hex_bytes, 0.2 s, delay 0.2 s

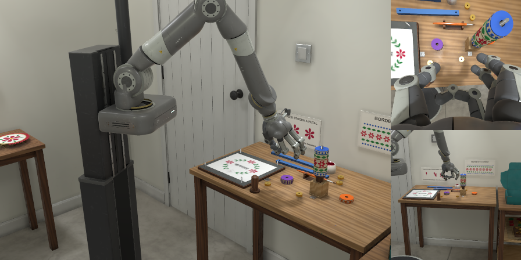R 345 662 1598, 39 90 19, 61 -10 -79, 72, tips 0 -49 176, 30 55 178, 0 47 178, -30 -25 119. Base. Camera 853, -1 33 94, 100 3 0

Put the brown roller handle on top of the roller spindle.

7466E88578907136BA869800800800800800800800800800800800800800800800
